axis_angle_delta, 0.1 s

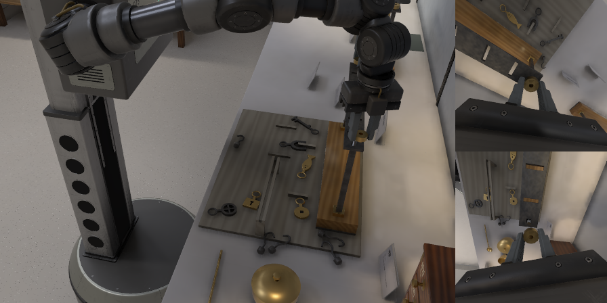R 684 -214 1056, -1 0 -100, 94 33 -1, 28. L 682 173 1035, 0 0 -100, -33 94 0, 27. Base. Camera 578 -1038 1647, -17 75 -64, 97 23 1

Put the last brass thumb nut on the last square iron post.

right position: 0.1 -0.1 -0.3; rotation: 0.01 -0.78 0.62 0.2; gripper: 0.0
left position: 0.0 -0.1 -0.3; rotation: 0.99 -0.12 0.04 0.2; gripper: 0.0
base: 0.0 0.0 0.0
